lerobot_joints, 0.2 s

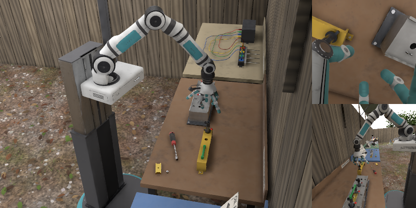R joints -36 45 96 2 38 -44, 513 334 201, -1 1 -100, 20 98 1, 60, tips 0 -38 146, 112 -36 129, 22 30 146, -23 31 146, -112 -36 129. Torso joints 900. Base. Camera 1183 -1250 1346, -45 70 -55, 85 52 -5
{"j1.pos": -35.8, "j2.pos": 45.3, "j3.pos": 96.4, "j4.pos": 1.6, "j5.pos": 38.0, "j6.pos": -43.8, "grip.pos": 38, "thumb_x.pos": 0.0, "thumb_y.pos": -38.1, "thumb_z.pos": 146.3, "index_x.pos": 112.4, "index_y.pos": -36.4, "index_z.pos": 129.3, "middle_x.pos": 22.2, "middle_y.pos": 30.3, "middle_z.pos": 146.5, "ring_x.pos": -22.6, "ring_y.pos": 30.7, "ring_z.pos": 146.4, "little_x.pos": -112.4, "little_y.pos": -36.4, "little_z.pos": 129.3, "t1.pos": 900.3, "forward.pos": 0.0, "left.pos": 0.0, "turn_left.pos": 0.0}

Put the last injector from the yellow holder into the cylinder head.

{"j1.pos": -30.1, "j2.pos": 45.9, "j3.pos": 96.7, "j4.pos": 0.0, "j5.pos": 37.0, "j6.pos": -35.7, "grip.pos": 38, "thumb_x.pos": 0.0, "thumb_y.pos": -37.9, "thumb_z.pos": 145.9, "index_x.pos": 112.6, "index_y.pos": -36.7, "index_z.pos": 129.9, "middle_x.pos": 21.8, "middle_y.pos": 30.6, "middle_z.pos": 146.2, "ring_x.pos": -22.7, "ring_y.pos": 30.8, "ring_z.pos": 146.3, "little_x.pos": -112.6, "little_y.pos": -36.7, "little_z.pos": 129.9, "t1.pos": 900.3, "forward.pos": 0.0, "left.pos": -0.2, "turn_left.pos": 0.0}
